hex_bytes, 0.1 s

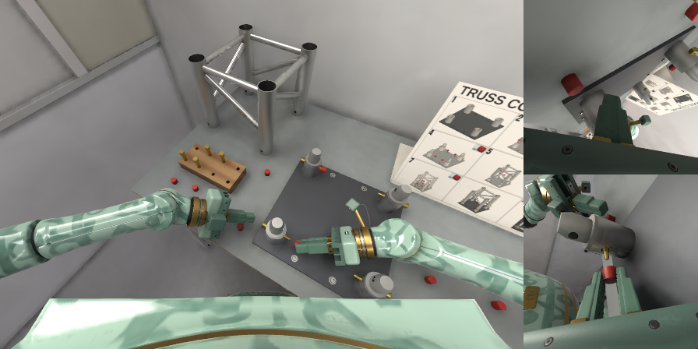R 98 507 120, -93 37 3, 32 76 56, 17. L -32 506 193, 87 48 9, 33 -71 61, 0. Base. Head 0 57. Camera 554, 0 84 54, 100 0 0

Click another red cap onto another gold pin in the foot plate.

82F8008198087F57FDFFF7D680082280E803814FFF800800800800800
